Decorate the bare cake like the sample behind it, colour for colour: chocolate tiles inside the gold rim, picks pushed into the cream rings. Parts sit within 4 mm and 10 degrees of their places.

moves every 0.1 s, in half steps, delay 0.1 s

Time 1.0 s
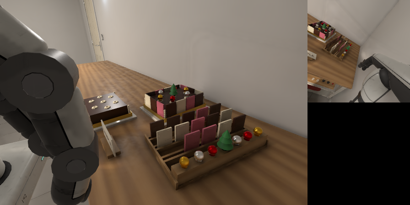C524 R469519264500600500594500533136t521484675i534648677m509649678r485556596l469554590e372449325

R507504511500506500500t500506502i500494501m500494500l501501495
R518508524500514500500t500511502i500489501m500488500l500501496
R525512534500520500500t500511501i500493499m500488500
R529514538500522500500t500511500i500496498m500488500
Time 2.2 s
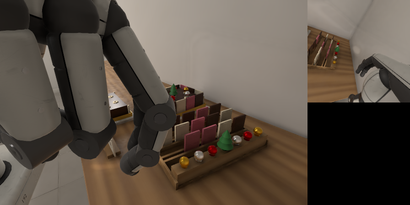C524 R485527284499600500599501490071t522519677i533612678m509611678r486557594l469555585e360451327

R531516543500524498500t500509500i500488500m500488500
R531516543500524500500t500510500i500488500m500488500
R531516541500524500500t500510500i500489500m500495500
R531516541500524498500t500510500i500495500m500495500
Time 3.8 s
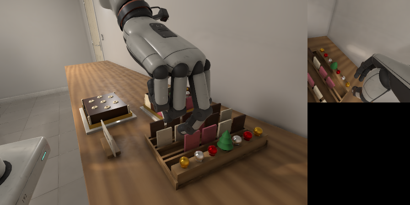C524 R512542320500600500566500425027t521542676i533591678m509591678r486557594l470555584e389449318

R529516538500522500500
R527516538500524500500
R525516536500522500500
R524514532500518500500
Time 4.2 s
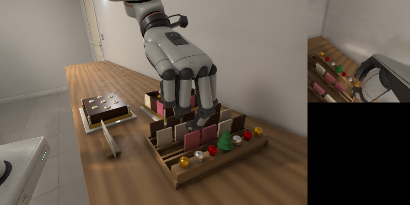C524 R519546330500600499549500413028t521542676i534591678m509591678r486557594l470555585e406452325

R520510526502516498500
R516508521502512498500
R511504515500508500500
hold
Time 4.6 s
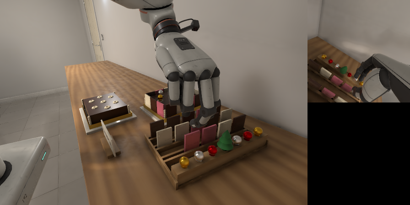C524 R523548334500600500541500409028t521542676i534591678m509591678r486557594l470555585e412455328

hold
hold
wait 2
R498498498
hold
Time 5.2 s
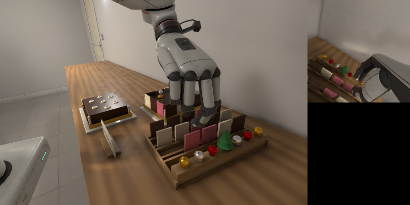C524 R524548335500600500540500408028t521542676i534591678m509591678r486557594l470555585e413456329

R496496498
hold
R498498498
R500504498t500503500i500496500m500497500
R502524502t500505500i500495500m500495500
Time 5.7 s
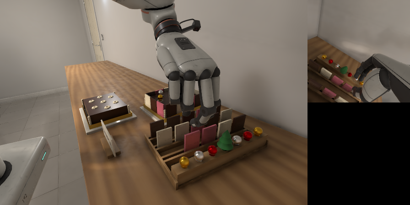C524 R523548335500600500540500408028t521542676i534591678m509591678r486557594l470555585e413455329

R502542504i500494500
R502550502t500504500i500494500m500495500
R500546500t500504500i500494500m500495500
R498536500i500494500m500495500
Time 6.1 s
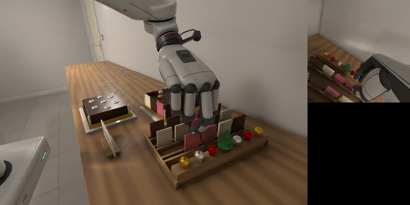C524 R524556335500600500540500408017t521547676i534584678m509586678r486557594l470555585e416457330

R498518500t500504500i500494500m500495500
R496506498t500504500i500494500m500495500
Rt500504500i500494499m500495500
Rt500504500m500495500
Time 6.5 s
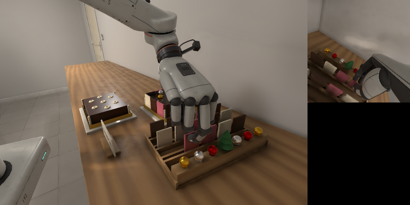C524 R524561335500600500540500408005t521551677i534577679m509579678r486557594l470555585e418458330

Rt500501500i499498499m501500500
Rt501505498i499497499m500499499r500500499l500500499
R498500500t501509497i499495498m500498498r500500496l501501497
Rt501510497i499494498m499496498l501501496
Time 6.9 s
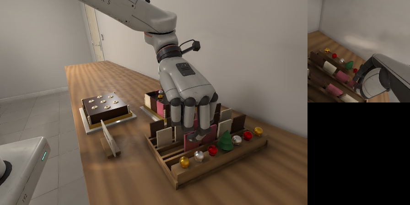C524 R524562335500600500540500408003t521552676i534576678m509577678r486557593l470555584e418458330

R498492500r500500496l501501496
R498464500i498494498r500500496l501501496
R498432500r500500496
R492408503r500501496l500501497
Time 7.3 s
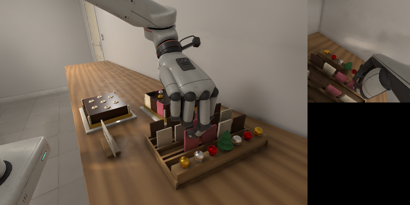C524 R524556335500600500540500408002t521553676i534575678m508577678r486557588l470557579e417457330

R481404513m500496498r500501496l500501497
R457422537500498500500
R431452555r499501496l500501497
R417478566500496502500
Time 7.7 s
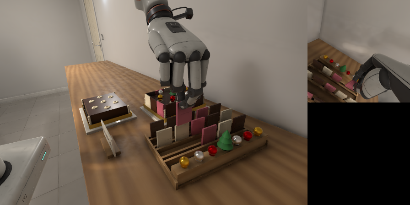C524 R518539341501600500541500409002t521553676i534575678m509577678r486558584l470558576e409454328

R412492569t502510497r499501497l500501497
R412500571500498502500
R412504571r500502498
R412504569502498502500
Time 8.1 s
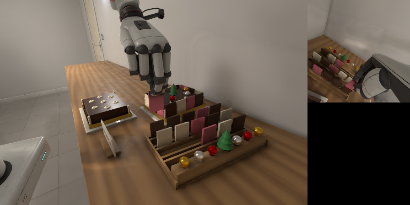C524 R499537356501600499543499410002t521553676i534575678m509577678r486559581l469559573e398451328

R414504567502496502500
R412504567
R410504571502498504500
R412504569502498504500
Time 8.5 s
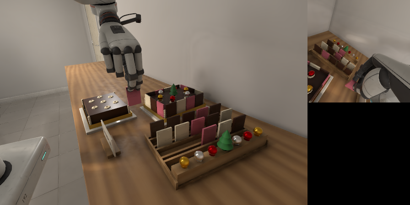C524 R480538372501600499544499410002t521553676i534575678m509577678r486560580l469559572e391450327

R414504569502498502500
R414504569502498502500
R412504569502496504500
R412504569
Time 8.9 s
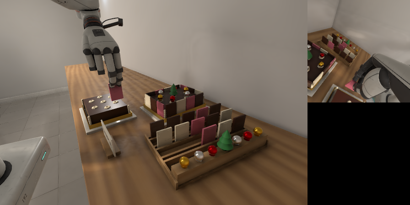C524 R461538387501600499546499411002t521553676i534575678m509577678r486560580l469559572e389450330

R412504569502498502500
R414504567502498502500
R414504567
R414504567502498504500
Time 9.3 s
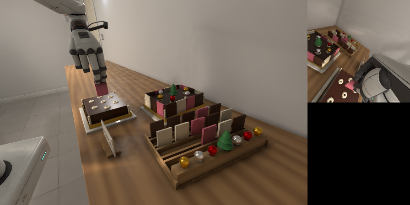C524 R442539403501600499547499412002t521553676i534575678m509577678r486560580l469559572e387451335

R414504567502496504500
R417504566
R425504558502498502500
R440504547
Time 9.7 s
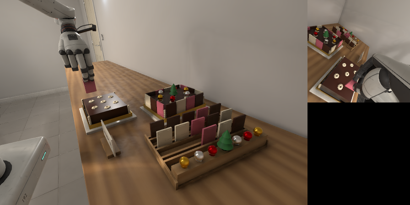C524 R424540418501600499549499413002t521553676i534575678m509577678r486560580l469559572e386453344

R459502533
R479500516
hold
R500500498
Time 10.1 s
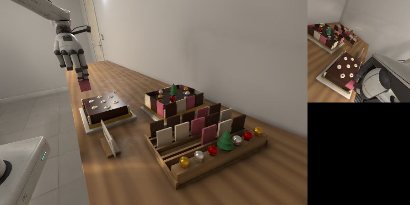C524 R416540424500600500549499413002t521553676i534575678m509577678r486560580l469559572e384455351

hold
hold
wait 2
R502498498
hold
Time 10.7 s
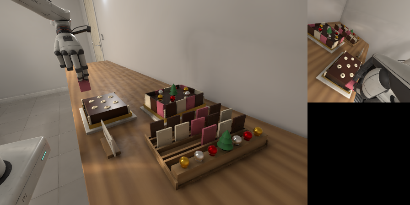C524 R416540424500600500549500413002t521553676i534575678m509577678r486560580l469559572e384455350

hold
R500502496
R506514494496506498500
R511528493492510495500
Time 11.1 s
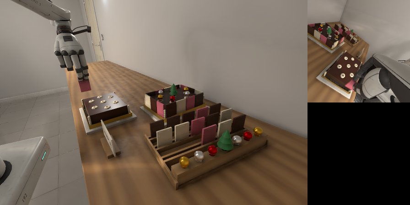C524 R417541424500600500549500413002t521553676i534575678m509577678r486560580l469559572e384455350

R508542495494508496500
R502550494
R498550494
R498544494
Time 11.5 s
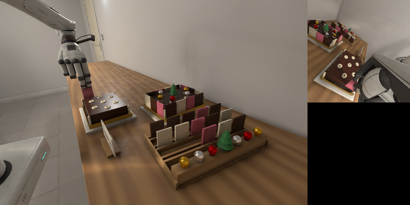C524 R418551423502600496545495411002t521553676i534575678m509577678r486560580l469559572e385457355

R498536494
R498530494
R498522496
R500514496
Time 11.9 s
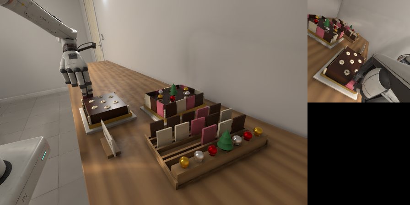C524 R418559422503600496545495411002t521553676i534575678m509577678r486560580l469559572e385458357

hold
hold
hold
hold
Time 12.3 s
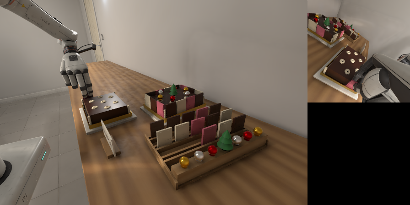C524 R418560422502600496545496411002t521553676i534575678m509577678r486560580l469559572e385458357

R500502498t501507498i499496499m500497499
Rt500502500i500499500m500499500
R500502498t500499500i500501500m500501500
Rt500499500m500501500
Rt500498500i500502500m500502500
